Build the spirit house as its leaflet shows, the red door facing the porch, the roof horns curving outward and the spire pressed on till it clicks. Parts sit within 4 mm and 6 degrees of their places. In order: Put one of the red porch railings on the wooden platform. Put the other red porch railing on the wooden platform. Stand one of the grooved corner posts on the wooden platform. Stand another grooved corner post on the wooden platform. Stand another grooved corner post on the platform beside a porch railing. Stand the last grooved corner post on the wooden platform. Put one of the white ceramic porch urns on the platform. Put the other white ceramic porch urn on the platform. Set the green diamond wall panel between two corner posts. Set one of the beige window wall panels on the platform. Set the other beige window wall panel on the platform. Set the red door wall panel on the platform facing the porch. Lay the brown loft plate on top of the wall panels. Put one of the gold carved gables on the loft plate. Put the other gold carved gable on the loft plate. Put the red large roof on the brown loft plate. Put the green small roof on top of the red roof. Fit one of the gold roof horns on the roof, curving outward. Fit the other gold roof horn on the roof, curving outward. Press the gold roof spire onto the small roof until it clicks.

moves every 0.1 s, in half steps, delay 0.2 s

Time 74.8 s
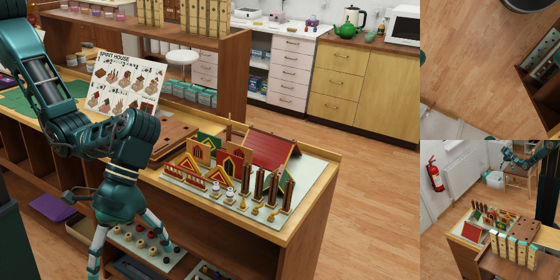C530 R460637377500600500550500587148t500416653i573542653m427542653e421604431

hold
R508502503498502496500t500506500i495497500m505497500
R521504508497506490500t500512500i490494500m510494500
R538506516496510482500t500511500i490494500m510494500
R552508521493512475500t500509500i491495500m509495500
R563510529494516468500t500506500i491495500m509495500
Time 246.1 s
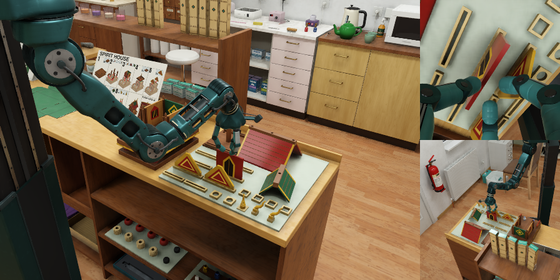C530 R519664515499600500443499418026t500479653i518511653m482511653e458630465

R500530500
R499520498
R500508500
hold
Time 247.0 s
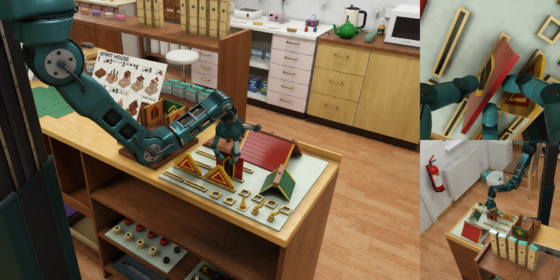C530 R519671515500600500443500418029t500478653i520511653m480511652e457631464

Rt500506500i495497500m504498500
Rt500506500i495497500m504498500
Rt500506500i495497500m504498500
Rt500506499i495497499m504497500
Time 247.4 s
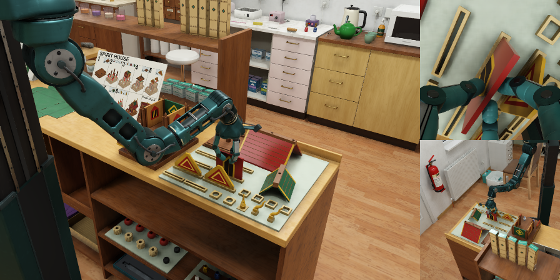C530 R519671515500600500443500418014t500486653i513508653m485509653e457631464

Rt500501499i499500499m505497500
Rm505497500
Rm506497499
Rm506496499
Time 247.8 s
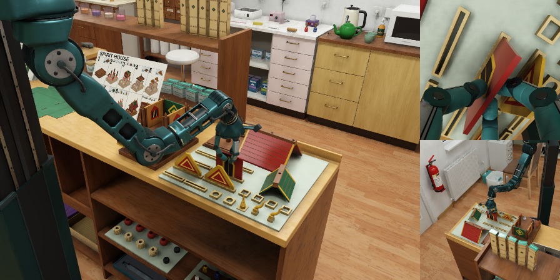C530 R519671515500600500443500418011t500487653i512507653m489507653e457631464

Rm507496499
Rt500506497i495497497m506496496
Rt500511494i489494494m511494492
Rt500515492i485492491m515491489
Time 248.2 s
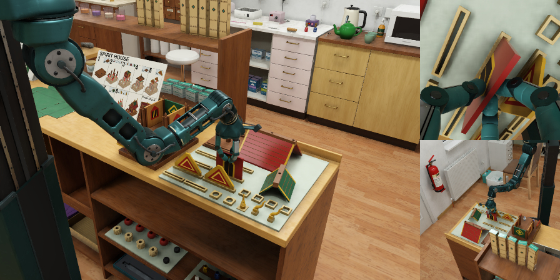C530 R519671515500600500443500418008t500486653i511506652m492505654e457631464

Ri489494494m514492491
R499494498t500514493i492495495m512492491
R499484498m512492492
R503468501i492495495m512492492
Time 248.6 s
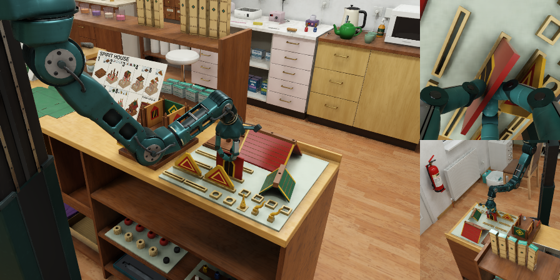C530 R519671515501600500443500418003t500487653i507504650m493504652e457631464

R508448502i493494495m511492492
R517430504i493494495m511492492
R526416507502500499500i493494495m511491492
R531408508503500498500i493494495m510491492
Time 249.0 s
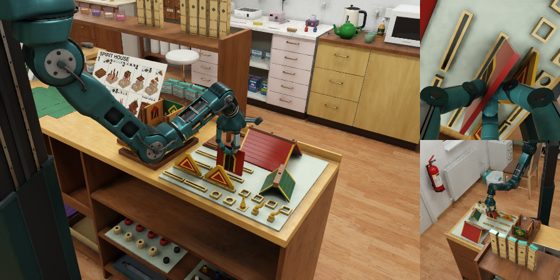C530 R521661515501600500443500418003t500487653i507504650m494504652e460628466

R533406507502502499500i493494496m510491493
R533406507502502499500i493493496m510491493
R533406507502502499500i494493496m510490493
R530410507502502499500i494493496m510490493
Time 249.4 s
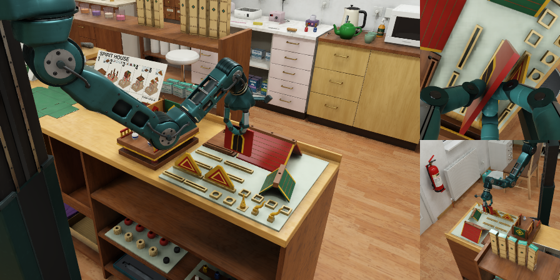C530 R528641517502600502442503418003t500487653i507504650m494504652e470618471

R529414508502500499500i494493495m510490492
R525428505502500499500i494493495m509489492
R521440503i494492495m509489492
R513462501502500499500t500515493i494492496m509489493
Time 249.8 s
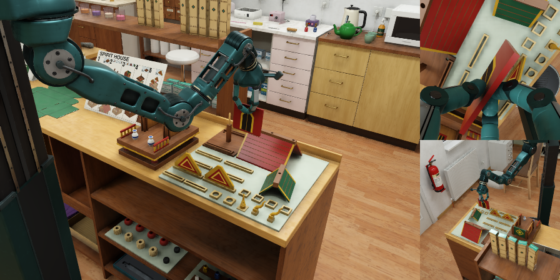C530 R534623519503600503442504419003t500487653i507504650m494504652e478606475

R506482501i495492496m509489493
Ri495492496m508489493
Rt500515492i495492496m508489493
Ri495492496m508489493
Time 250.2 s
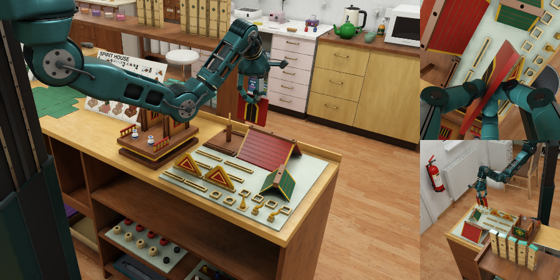C530 R536617519503600504442505419003t500487653i507504650m494504652e481603475

Ri495492496m508489493 B498500497
Ri495492496m508489493 B491500487
Ri496492496m508488493 B482500472
R494498499i496492496m508488493 B472501455
R493496497i496492496m507488493 B465502442
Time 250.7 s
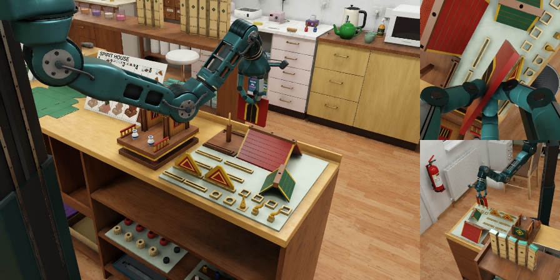C530 R536618517503600504440505420003t500487653i507504650m493504652e478603473

R495496496502502499500i496492496m507488493 B458503433
Ri496492496m507488493 B454503428
Ri497492497m507488494 B452504426
R500500503t500516492i497492497m507488494 B452504425
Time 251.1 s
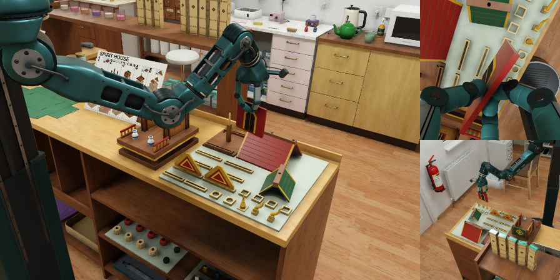C530 R531618496504600504427506432003t500487653i507504650m494504652e466603462

Ri497492497m507488494 B454504429
Ri497491496m507488493 B459503437
Ri497491496m507488493 B465503447
R504502500499500502500i497491496m507488493 B472502458
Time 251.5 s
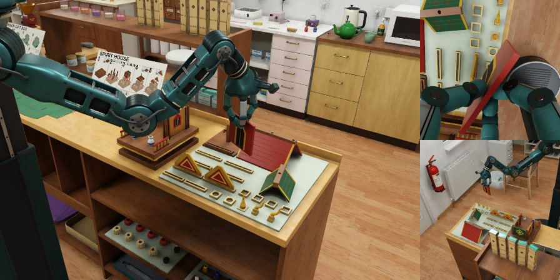C530 R520618471505600503414506449003t500487653i507504650m493504652e450603453

R504502500i497491497m507489494 B481501473
Ri498491497m507489494 B490501488
R504502502i498491497m507489494 B494501502
Ri498491497m507489494 B490501517
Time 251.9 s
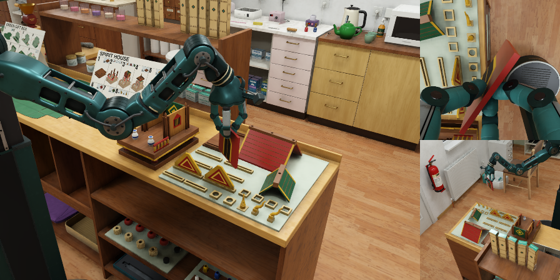C530 R513617460505600502409505459003t500487653i507504650m493504652e443603450

Ri498491497m507489494 B480500532
R494496508i498491497m507489494 B469500547
R489494515498498499500t500516491i498491497m507489494 B461499559
Ri498491497m507489494 B456498569
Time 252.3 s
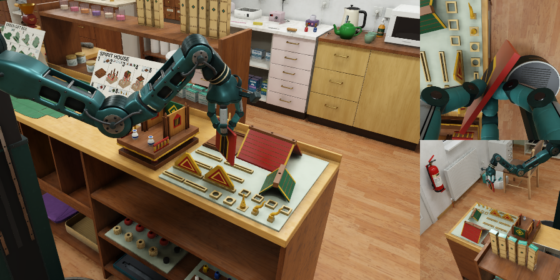C530 R509618473504600503411505454003t500487653i507504650m493504652e437603463

Ri498491497m507489494 B452497576
R500498497i498491497m507489494 B450497577
Ri498491497m507489494 B451497576
Ri498491497m507489494 B454497571
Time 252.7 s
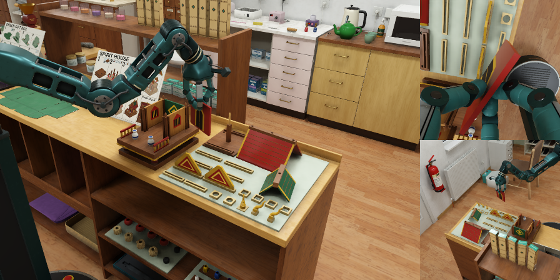C530 R487618517504600503423505437003t500487653i507504650m493504652e419603492

R499498499i498491497m507489494 B459497564
Ri498491497m507489494 B465498554
Ri498491497m507489494 B474498540
R507502493i498491497m507489494 B483499525
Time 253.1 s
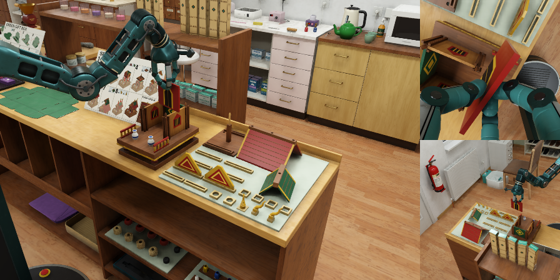C530 R457617553504600503437505423003t500487653i507504650m493504652e398603515

R509502492i498491497m507489494
Ri498491497m507489494
Ri498491497m507489494
Ri498491497m507489494
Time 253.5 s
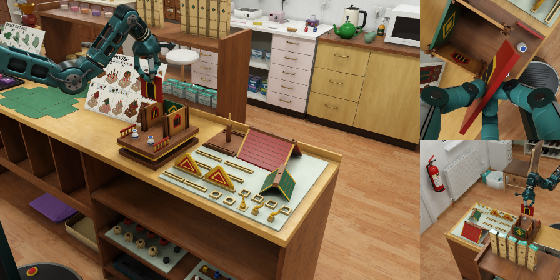C530 R447617563504600503442505419003t500487653i507504650m493504652e392603519

Ri498491497m507489494
R496498501i498491497m507489494
Ri498491497m507489494
Ri498491497m507489494
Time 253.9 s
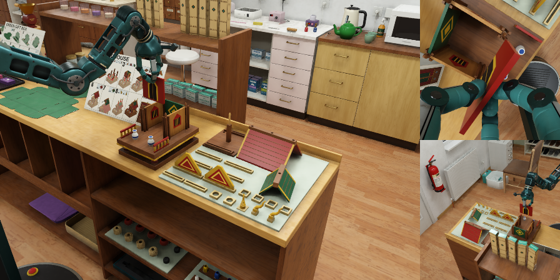C530 R448618562503600504441505419003t500487653i507504650m493504652e392603519

Ri498491497m507489494
Ri498491497m507489494
R498502501i498491497m507489494
R497512502499498498500i498491497m507489494
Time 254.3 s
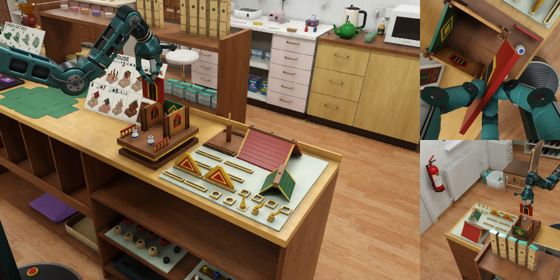C530 R448618562503600504441505419003t500487653i507504650m493504652e392603519

R497522502i498491497m507489494
R498530504501498497500i498491497m507489494
R499530503501498497500i498491497m507489494
R498524501i498491497m507489494
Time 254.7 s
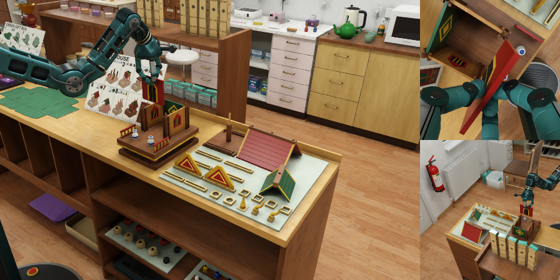C530 R448621562504600503442505419003t500487653i507504650m493504652e391605518

R500514500i498491497m507489494
Ri498491497m507489494
Ri498491497m507489494
Ri498491497m507489494
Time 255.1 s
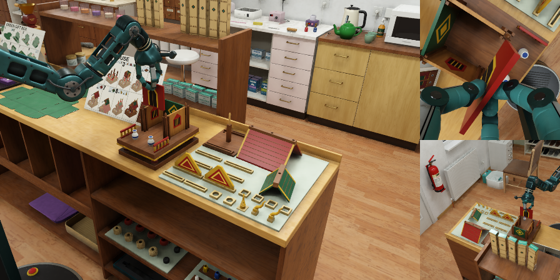C530 R448626563505600503443506418003t500487653i507504650m493504652e389607518

Ri498491497m507489494
Ri498491497m507489494
R497500499500498500500i498491497m507489494
Ri498491497m507489494
R500502500i498491497m507489494
R500502500i498491497m507489494
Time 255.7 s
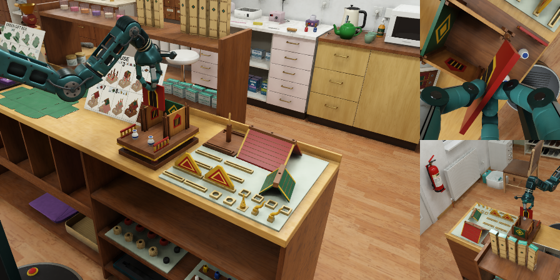C530 R447626563505600504444506418003t500487653i507504650m493504652e389608518

R500506500i498491497m507489494
R500508500i498491497m507489494
R500510500i498491497m507489494
R500508500i498491497m507489494
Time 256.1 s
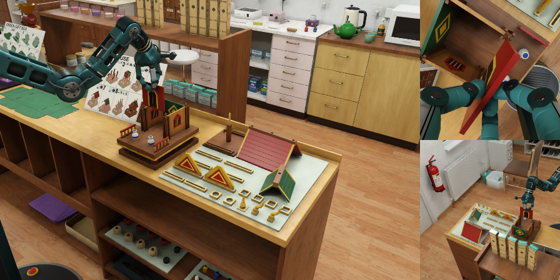C530 R447627563505600503444506418003t500487653i507504650m493504652e389608518

R499508498i498491497m507489494
R499510498i498491497m507489494
R500510500i498491497m507489494
R500510500i498491497m507489494
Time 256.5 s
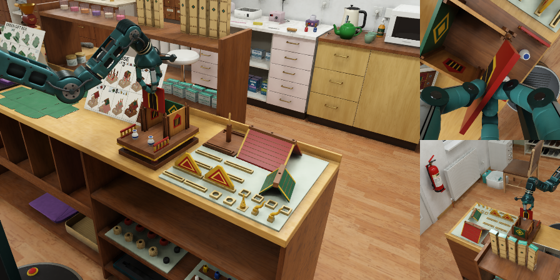C530 R447629563505600503444506418003t500487653i507504650m493504652e388609517

R500508500i498491497m507489494
R500508500i498491497m507489494
R500510500i498491497m507489494
R500510500i498491497m507489494
